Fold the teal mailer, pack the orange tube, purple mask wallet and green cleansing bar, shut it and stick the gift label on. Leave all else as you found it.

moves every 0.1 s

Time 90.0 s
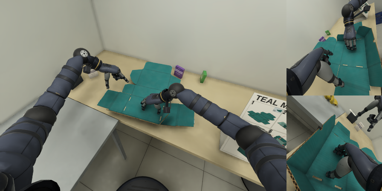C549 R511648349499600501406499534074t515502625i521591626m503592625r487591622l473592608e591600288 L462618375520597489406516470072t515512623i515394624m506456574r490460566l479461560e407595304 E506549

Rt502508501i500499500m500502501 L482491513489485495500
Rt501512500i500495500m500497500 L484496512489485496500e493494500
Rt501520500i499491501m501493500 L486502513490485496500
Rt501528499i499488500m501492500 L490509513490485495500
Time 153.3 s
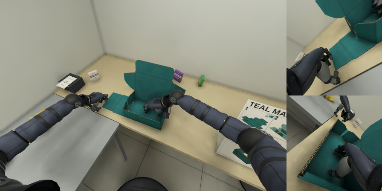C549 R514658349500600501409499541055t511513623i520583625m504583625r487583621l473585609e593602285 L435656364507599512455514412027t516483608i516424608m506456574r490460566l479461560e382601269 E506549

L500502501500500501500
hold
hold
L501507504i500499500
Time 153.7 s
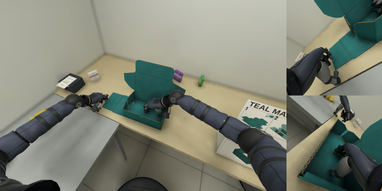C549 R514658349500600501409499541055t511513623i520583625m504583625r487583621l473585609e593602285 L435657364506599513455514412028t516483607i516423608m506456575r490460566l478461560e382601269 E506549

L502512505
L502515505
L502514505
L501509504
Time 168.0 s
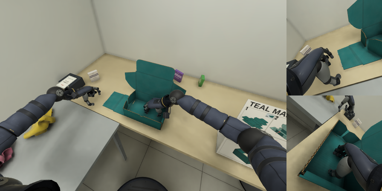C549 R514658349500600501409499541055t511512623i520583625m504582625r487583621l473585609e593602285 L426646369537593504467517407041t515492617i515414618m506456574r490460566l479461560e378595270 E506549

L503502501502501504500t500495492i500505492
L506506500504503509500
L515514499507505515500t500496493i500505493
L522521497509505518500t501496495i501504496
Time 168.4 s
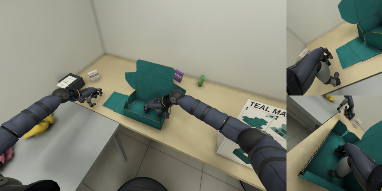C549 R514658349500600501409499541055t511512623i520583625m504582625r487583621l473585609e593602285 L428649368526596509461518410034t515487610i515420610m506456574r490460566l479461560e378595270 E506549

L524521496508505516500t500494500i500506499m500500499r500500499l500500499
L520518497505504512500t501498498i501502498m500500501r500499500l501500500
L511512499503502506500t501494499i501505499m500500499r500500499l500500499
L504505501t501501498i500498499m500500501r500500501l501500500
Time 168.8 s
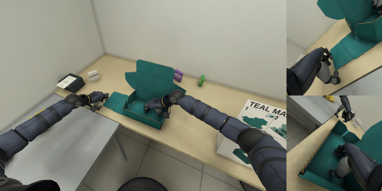C549 R514658349500600501409499541055t511512623i520583625m504582625r487583621l473585609e593602285 L436656367509598517453519414025t516481607i517425608m506456574r490460566l479461559e381599270 E506549

hold
hold
Li500499500
hold
L500505502
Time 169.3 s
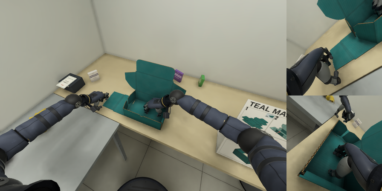C549 R514658349500600501409499541055t511512623i520583625m504582625r487583621l473585609e593602285 L436656367509598517453519414029t516483607i516423608m506456575r490460566l479461559e381599270 E506549

L501510504
L502514505
L502515505
L501513504
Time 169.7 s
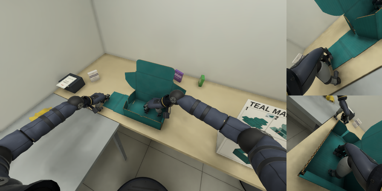C549 R514658349500600501409499541055t511512623i520583625m504582625r487583621l473585609e593602285 L437661368509598517453519414029t516483607i516423608m506456575r490460566l479461559e383602271 E506549

hold
L501504504499500501500
L503504508
L504503510t499500500
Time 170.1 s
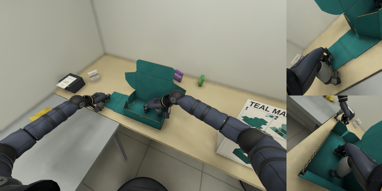C549 R514658349500600501409499541055t511512623i520583625m504583625r487583621l473585609e593602285 L437662370509598516453518414029t516483607i516423608m506456575r490460566l479461559e385603273 E506549

L504503511
L504503509
Lt500501500
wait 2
L501501503t500499500
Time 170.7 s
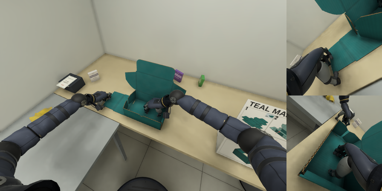C549 R514658349500600501409499541055t511512623i520583625m504583625r487583621l473585609e593602285 L438661372508598516453518414030t516484607i516423608m506456575r490460566l479461559e387603275 E506549

L501499503
L501496503
L501494503
L501493503t500498499
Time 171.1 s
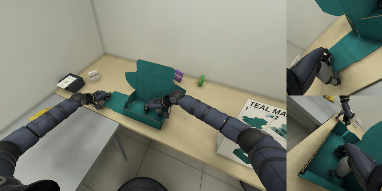C549 R514658349500600501409499541055t511512623i520583625m504582625r487583621l473585609e593602285 L438660372509598516453518414030t516485608i516423608m506456575r490460566l479461559e386603275 E506549

L502493503
L503491504
L503490504
L503489503t501498499
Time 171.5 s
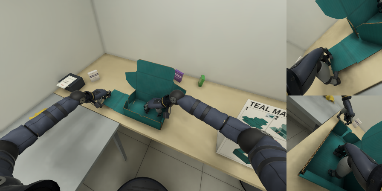C549 R514658349500600501409499541055t511512623i520583625m504582625r487583621l473585609e593602285 L439656372508598516453518414030t516484607i516423608m506456575r490460566l479461559e386602275 E506549

L503488503
L504487503499500500500t501497498
L505487502
L507485502499501500500
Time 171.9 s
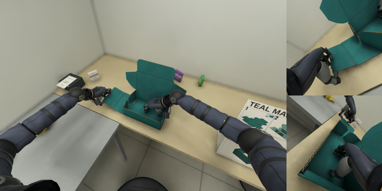C549 R514658349500600501409499541056t511512623i520583625m504582625r487583621l473585609e593602285 L440651372508599515453517414028t516482606i516423608m506456575r490460566l479461559e385600276 E506549

L508485501t500499499
L508483501500502500500
L509483500501503500500t500501500
L509484498501504499500
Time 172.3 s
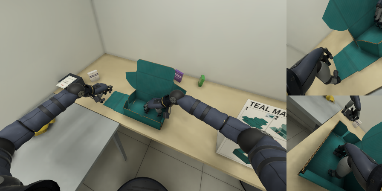C549 R514658349500600501409499541056t511512623i520583625m504582625r487583621l473585609e593602285 L444643371509598516450518416027t516482606i516423608m506456575r490460566l479461559e384598277 E506549

L510484497502504499500t500502501
L511483498502504499500
L512484497502504498500
L513486496501504498500
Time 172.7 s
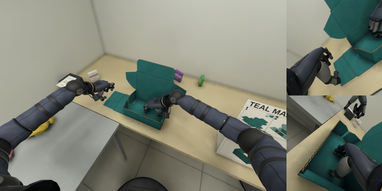C549 R514658349500600501409499541056t511512623i520583625m504582625r487583621l473585609e593602285 L448636369512598518445522419029t516483607i516423608m506456575r490460566l479461559e383597277 E506549

L513487495501504499500
L514487496502503499500
L515488496502503498500
L516490495501504499500
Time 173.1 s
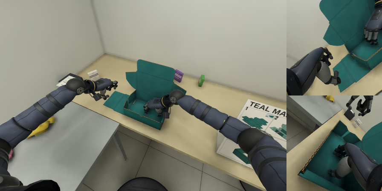C549 R514658349500600501409499541056t511512623i520583625m504582625r487583621l473585609e593602285 L455630367515597520442525423029t516483607i516423608m506456575r490460566l479461559e383596278 E506549

L516490494500504500500
L517491494499504500500
L515493494499504500500
L503498491500502500500
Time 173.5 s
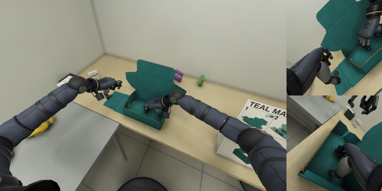C549 R514658348500600501409499541056t511512623i520583625m504582625r487583621l473585609e593602285 L461626363516597519437525426029t516483607i516423608m506456575r490460566l479461559e384596279 E506549

L489503488499499499500t500495500i500504500
L477507488496500499500t500494500i500505500
L472509490492502499500i500505500
L465511498488501497500t500499499i500502499m500500499r500500499
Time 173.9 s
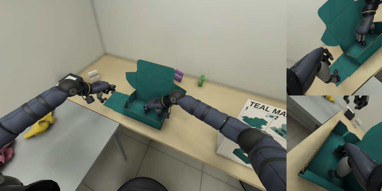C549 R514658349500600501409499541056t511512623i520583625m504582625r487583621l473585609e593602285 L451628357518598512437520425021t516478607i517427608m506456575r490460566l479461559e377591274 E506549

L461513506486499495500t500493497i501508497m500500497r500500497l500500498
L460516517489493494500t500501500i500502500m500500499r500500499l499500500
L464519525493487494500t500499500i500504500
L469520526495485494500t500504504i499498504l500500501
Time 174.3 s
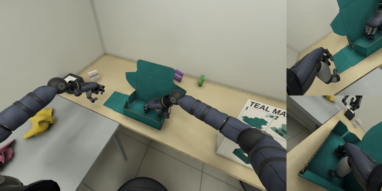C549 R514658348500600501409499541056t511512623i520583625m504582625r487583621l473585609e593602285 L436634363525597501446515417018t516476606i517431607m506457573r490460565l478461559e376589272 E506549

L474519522496486495500t499508508i498490509m500500501r500500501
L483516515498490496500t498514510i498486509
L491513509499495497500i499487507
L495511506500497497500i500492503
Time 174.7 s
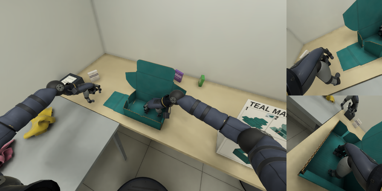C549 R514658348500600501409499541056t511512623i520583625m504582625r487583621l473585609e593602285 L428641369532595501461515409037t515489616i515417617m506457574r490460566l479461559e378592273 E506549

L496510505500497497500t500504502
L498510504500498498500t500502501
L499509504500499498500
L499508503500499498500
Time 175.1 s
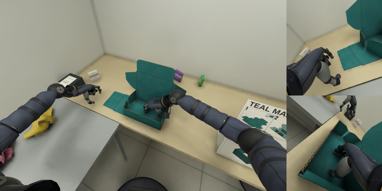C549 R514658348500600501409499540056t511512623i520583625m504582625r487583621l473585609e593602285 L427644370536593503464516408041t515492617i515415618m506457574r490460566l479461559e379594272 E506549

L498506503500499498500
L499505503
L500505503499499499500
hold
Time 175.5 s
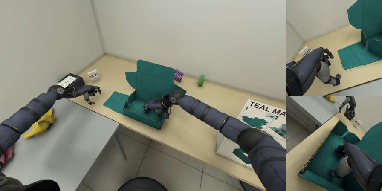C549 R514658348500600501409499540056t511512623i520583625m504582625r487583621l473585609e593602285 L427646371538593503465517408041t515492617i515415618m506457574r490460566l479461559e379596272 E506549

L500502502
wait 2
L504504501501501503500t501495492i500505492e498496501
L508508500502502507500
L513512499502504511500t501495492i500504492
